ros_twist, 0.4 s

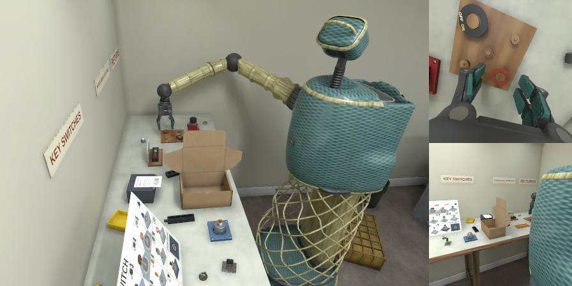R 784 -529 57, 0 0 -100, 100 7 0, 68. Base. Camera 807 1048 850, -18 -85 -50, -98 18 5

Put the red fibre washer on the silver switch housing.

twist: {linear: {x: 0.001, y: 0.001, z: -0.039}, angular: {x: 0.00, y: 0.00, z: 0.00}}
gripper: {position: 0.054}
cmd_vel: {linear: {x: 0.000, y: 0.000}, angular: {z: 0.000}}
